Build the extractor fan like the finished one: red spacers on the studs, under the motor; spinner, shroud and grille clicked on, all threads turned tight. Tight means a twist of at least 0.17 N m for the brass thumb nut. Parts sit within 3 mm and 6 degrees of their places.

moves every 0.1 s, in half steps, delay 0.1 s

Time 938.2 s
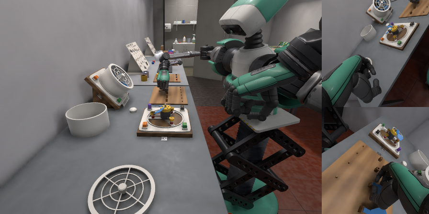C526 R504590495500600500494500400002t517534607i518558608m506543574r490540566l479539560e577538554 L543546330500600500587500451004t517467606i518440608m507457574r490460566l479461560e629546306

Ri500499500
Rt501503498i501498498m500500498r500500498l500500499
Rt501504498i501498497m500500497r500500497l501500497
Rt501505498i501497498m500500497r500500497
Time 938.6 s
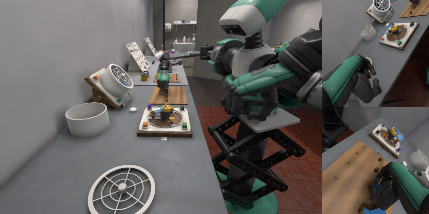C526 R504591495500600500494500400002t517533606i519556608m506543574r490540566l478539559e577538554 L543546330500600500587500451004t517467606i518440608m507457574r490460566l479461560e629546306

Rm500500497r500500497l501501497
Ri500496498m500500497r500500497
Rm500500497r500500497l500500498
Rm500500497r500500497l500500498
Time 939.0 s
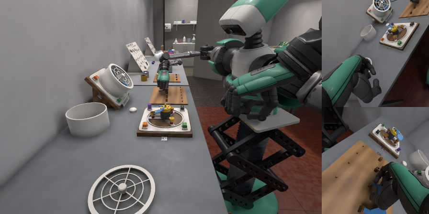C526 R504591495500600500494500400001t518534606i519557608m506543570r490540562l479540556e577538554 L543546330500600500587500451004t517467606i518440608m507457574r490460566l479461560e629546306

hold
Rm500500497r500501498l500501498
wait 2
Rm500501499r500501499
hold
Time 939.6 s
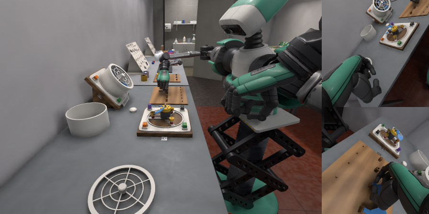C526 R504591495500600500494500400001t517534606i519557608m506544565r490541558l478541553e577538554 L543546330500600500587500451004t517467606i518440608m507457574r490460566l479461560e629546306

hold
R501498498
R501496498
R501492498
R501490498r499501500
R500488500t500504499
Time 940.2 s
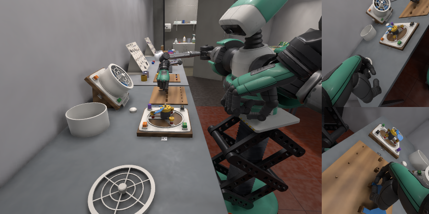C526 R504590495500600500494500400000t518535606i519554607m506544564r490542558l478541553e577538554 L543546330500600500587500451004t517467606i518440608m507457574r490460566l479461560e629546306

R500486500t500503499i500498500
R500482500t500502499i500499500m500500501r500500501
R500482500m500500502l500500501
R500482500i500498499m500500503r500499502
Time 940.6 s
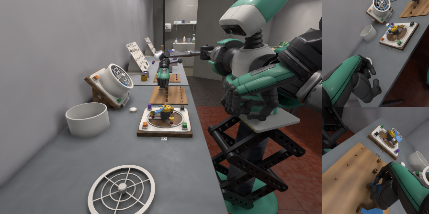C526 R504587495500600500494500400000t517536606i519555607m506544565r490542558l478541553e578538554 L543546330500600500587500451004t517467606i518440608m507457574r490460566l479461560e629546306

R500480500l501500502
R500480500
R500484500
R500490500
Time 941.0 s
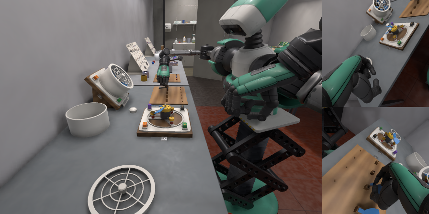C526 R504583495500600500494500400000t517536606i519555607m507544567r490541560l479541554e577538554 L543546330500600500587500451004t517467606i518440608m507457574r490460566l479461560e629546306

hold
hold
hold
R501486487501508503500
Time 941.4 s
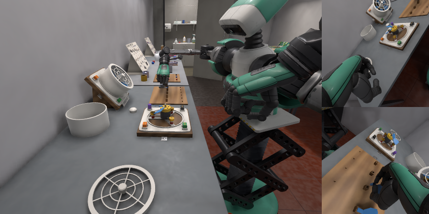C526 R504582495500600500494500400000t517536606i519555607m507544567r490541560l479541555e577537554 L543546330500600500587500451004t517467606i518440608m507457574r490460566l479461560e629546306

R500474468501520503500
R498472441502536505500
R497480417502550505500
R498484404504558506500
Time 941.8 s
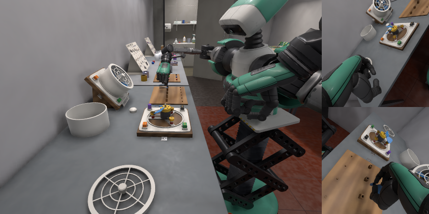C526 R504577487498600502475501403000t517536606i519555607m507544567r490541560l479541555e578537554 L543546330500600500587500451004t517467606i518440608m507457574r490460566l479461560e629546306

R498484400503560508500
R499484398503562508500i501497499
R499484398506562507500t501502499i501497498e406452472 Le501500498
R497484397506562507500t501503499i501496498m500500499l500500499e382432451
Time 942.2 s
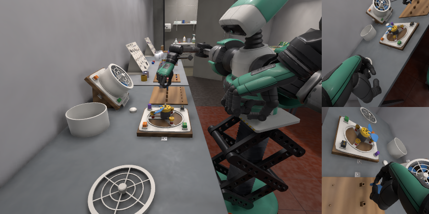C526 R503574466495600507437502422000t517535606i519554607m507544567r490541560l479541555e569533553 L543546330500600500587500451004t517467606i518440608m507457574r490460566l479461560e629546306

R494482398506562507500t500504499r500501498e367414424
R497484397505562504500m500500498l500500498e363412392
R495482396507562503500e368416364
R495484396507562503500e388422341
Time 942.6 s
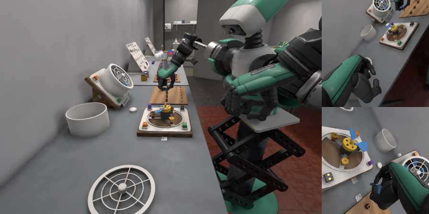C526 R502571446496599514410502456000t518535607i519554607m507544566r490542558l478541553e543517538 L543546330500600500587500451004t517467606i518440608m507457574r490460566l479461560e629546306

R495484396507562503500e413434328
R496484399508560501500e437452332
R498488404507556499500e459472336
R500500422504546500500
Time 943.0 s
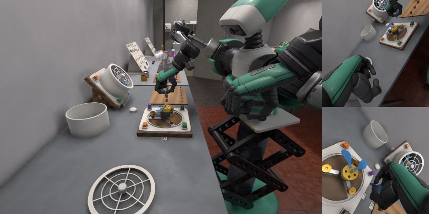C526 R500567425502598521400502499000t518535607i519554607m507544565r490542558l478541553e524504504 L543546330500600500587500451004t517467606i518440608m507457574r490460566l479461560e629546306

R501514446504532502500
R500522474502516501500
R500526494
R500518500t501503498i500498499
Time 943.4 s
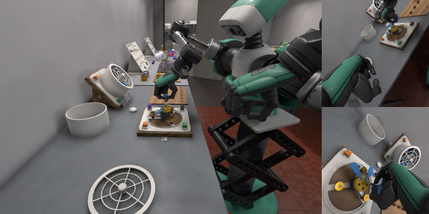C526 R500570415506597523402502519000t518535607i519554607m507544565r490542558l478541553e520503484 L543546330500600500587500451004t517467606i518440608m507457574r490460566l479461560e629546306

Rm500500501r500500501l500500501
Rm500500502
Rr500499502l501500502
R499500502501500498500
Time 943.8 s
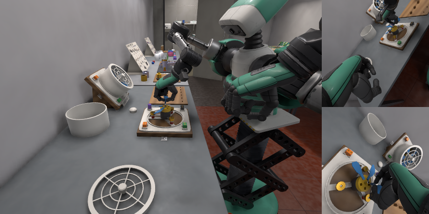C526 R500572415506597522402502519000t518535607i519554607m507544567r490542559l478541553e519504483 L543546330500600500587500451004t517467606i518440608m507457574r490460566l479461560e629546306

R497502501503496488500
R496504500505494476500
R496504500506492470500
R496504500506492470500
